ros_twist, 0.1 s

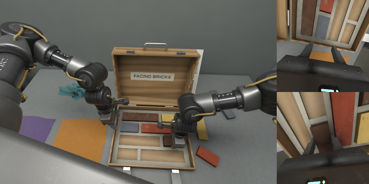R 380 -81 36, 0 0 -100, 97 25 0, 50. L 362 210 119, 3 -19 -98, -97 -24 1, 60. Base. Head 17 52. Camera 123 23 707, 59 18 -78, 30 -96 0

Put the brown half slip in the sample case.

right_twist: {linear: {x: -0.004, y: 0.000, z: -0.013}, angular: {x: 0.00, y: 0.00, z: 0.00}}
right_gripper: {position: 0.040}
left_twist: {linear: {x: 0.000, y: 0.000, z: 0.000}, angular: {x: 0.00, y: 0.00, z: 0.00}}
left_gripper: {position: 0.060}
cmd_vel: {linear: {x: 0.000, y: 0.000}, angular: {z: 0.00}}
head: {pan: 0.00, tilt: 0.00}
